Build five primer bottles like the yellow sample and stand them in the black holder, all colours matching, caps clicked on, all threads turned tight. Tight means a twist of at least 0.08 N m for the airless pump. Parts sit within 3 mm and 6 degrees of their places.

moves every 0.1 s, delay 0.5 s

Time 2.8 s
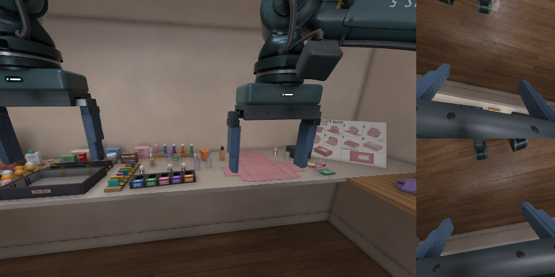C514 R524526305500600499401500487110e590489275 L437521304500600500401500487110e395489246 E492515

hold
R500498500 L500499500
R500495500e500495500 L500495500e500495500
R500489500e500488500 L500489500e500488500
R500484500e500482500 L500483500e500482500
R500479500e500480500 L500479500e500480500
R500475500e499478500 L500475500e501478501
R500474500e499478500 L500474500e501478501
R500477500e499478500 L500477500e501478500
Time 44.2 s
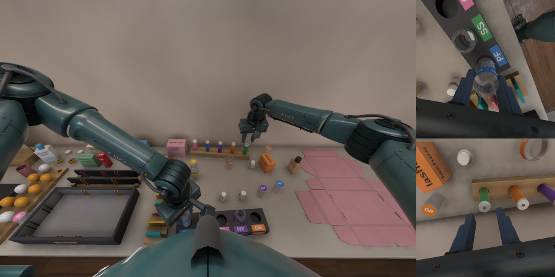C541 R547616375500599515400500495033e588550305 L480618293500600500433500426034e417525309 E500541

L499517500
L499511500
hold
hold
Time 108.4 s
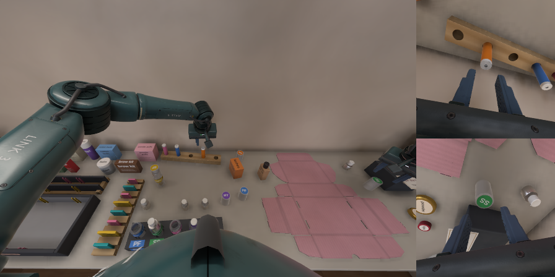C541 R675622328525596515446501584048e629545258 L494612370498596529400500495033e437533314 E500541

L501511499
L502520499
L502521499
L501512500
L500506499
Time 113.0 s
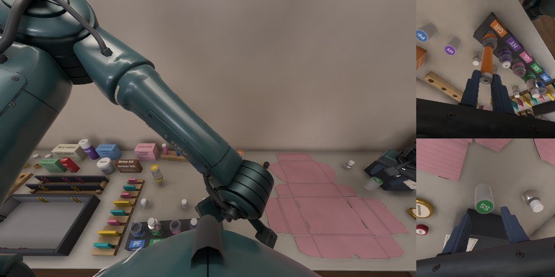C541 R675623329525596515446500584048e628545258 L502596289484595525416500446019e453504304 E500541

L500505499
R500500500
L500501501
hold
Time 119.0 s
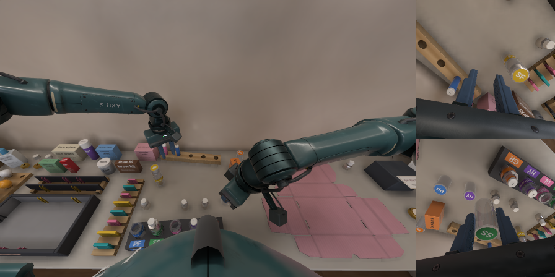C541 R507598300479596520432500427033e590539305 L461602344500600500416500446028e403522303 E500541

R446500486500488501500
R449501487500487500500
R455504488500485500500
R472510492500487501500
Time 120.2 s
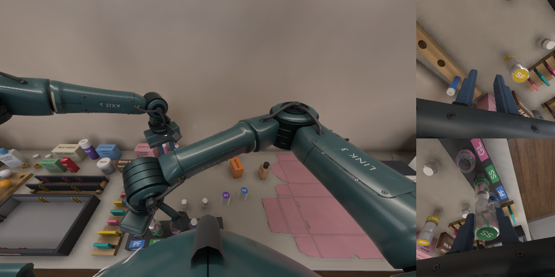C541 R456602287471596506479500402033e541543312 L461602344500600500416500446028e403522303 E500541

R500518500
R500517500
R500517500
R500516500
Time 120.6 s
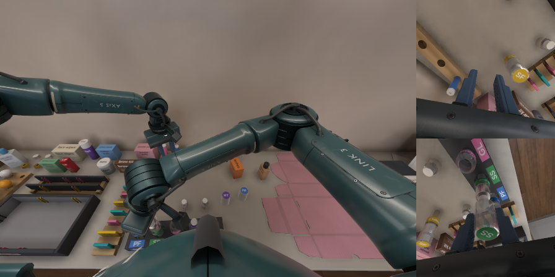C541 R456605288471595507479500402033e542544312 L461602344500600500416500446028e403522303 E500541

R500515500
R500509500
hold
hold
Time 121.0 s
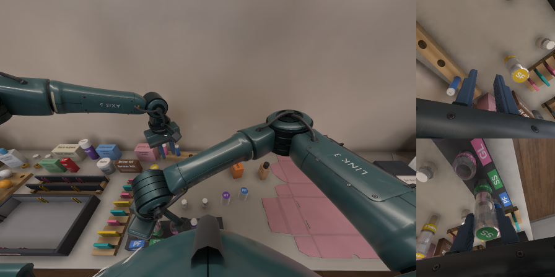C541 R456613288470595507478501402033e541548311 L461602344500600500416500446028e403522303 E500541

R500503500500500500490
R499506501
R499509501
R499513501
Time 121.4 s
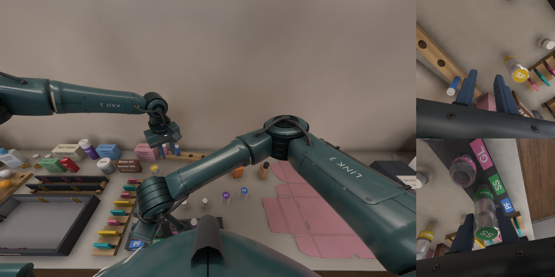C541 R456617288470595507479501402034e541550311 L461602344500600500416500446028e403522303 E500541

R499514501
R499515501
hold
R500514501
R502507500
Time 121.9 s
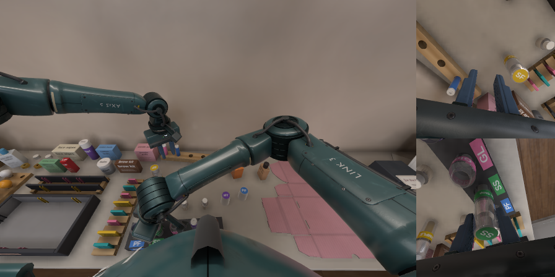C541 R456617288470595507479500402034e540551311 L460602344500600500416500446028e403522303 E500541

R503500500
R502496500
R502493500
R501494500
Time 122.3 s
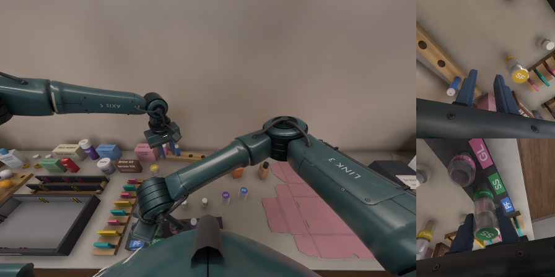C541 R455617288469595507479501402034e540551311 L460603344500600500416500446028e402522303 E500541

hold
hold
R501504500
R501508500500500499510
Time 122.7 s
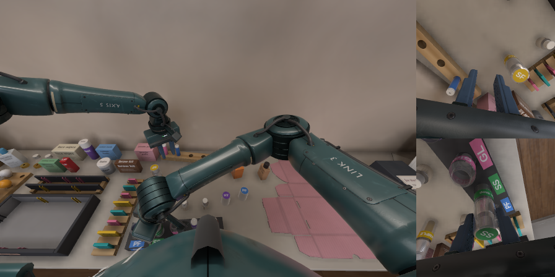C541 R456616288470595507479500402034e541550311 L461602344501600500416500446028e403522303 E500541

R501506500500500499508
hold
R500500500
R499498500
R500484500
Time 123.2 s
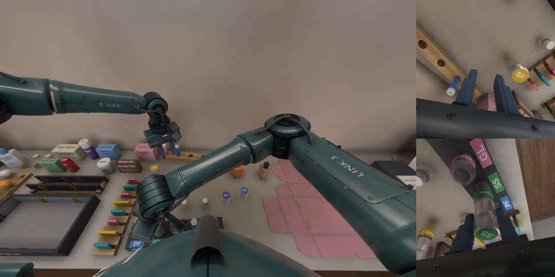C541 R456616288470595507479500402034e541550311 L461602344501600500416500446028e403522303 E500541

R501470500500501500500
R506469503500507499500
R514476507499513498500
R527484514499516497500
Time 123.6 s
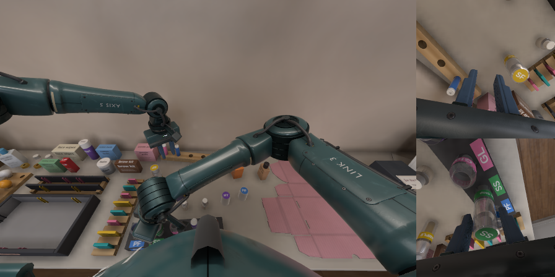C541 R456617288470595507479500402042e541550311 L461602344500600500416500446028e403522303 E500541

R539490519499516497500
R548494523499515498500
R552497525498514498500
R553499525498515498500
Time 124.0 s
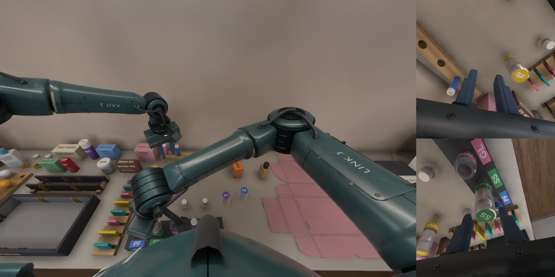C541 R457608288471595508475501403042e542545312 L461602344500600500416500446028e403522303 E500541

R552500524498516497500
R552501524498517497500
R553501525498518497500 L502500498
R553500525498518498500 L512500489
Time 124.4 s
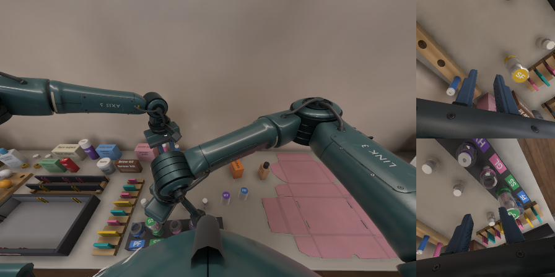C541 R475603297477597513451500413042e561540313 L461602344501600500416500446028e403522303 E500541

R552500524498517498500 L524500479
R553500524498518498500 L535500469
R552500524498518498500 L541500464
R552500524498518498500 L543500461e526490509
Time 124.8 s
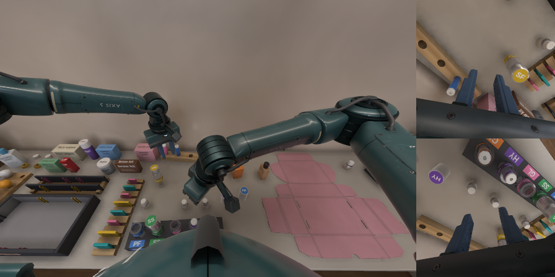C541 R497603307484598515432500427042e583539308 L461602344501600500416500446028e403522303 E500541

R552500524497517498500 L543502461500500500514
R552500524497517498500 L542507462
R552500525497518499500 L541515464
R552500524497518499500 L532529472
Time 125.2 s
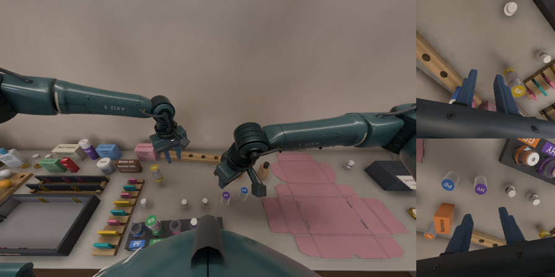C541 R517603315489598515417500444042e597539300 L469602336500600500416500446028e406521304 E500541

R552500524497518499500 L521541480500501500500
R551500524498517499500 L510544490
R550500523498517499500 L503537497
R552500523497518500500e508497490 L500523500e506510502
